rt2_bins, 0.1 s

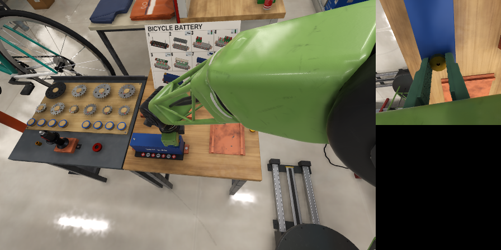R 874 124 92, 0 0 -100, 72 -69 0, 24. Camera 595 225 727, 41 -25 -88, -69 -71 -12

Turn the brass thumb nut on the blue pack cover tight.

0 128 128 128 128 128 119 223
